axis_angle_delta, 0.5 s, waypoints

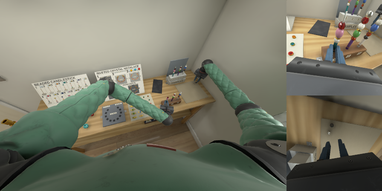R 829 -610 77, 0 1 -100, -80 -60 0, 26. L 576 -239 70, 92 -20 -33, -21 -98 0, 10. Base. Camera 136 -10 846, 56 -2 -83, -4 -100 0

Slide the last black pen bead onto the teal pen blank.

right position: 2.5 -3.7 -2.7; rotation: -0.09 0.00 -1.00 5.4
left position: 0.0 0.0 -0.1; rotation: 0.13 0.99 -0.03 0.3; gripper: 0.0
base: 0.0 0.0 0.0
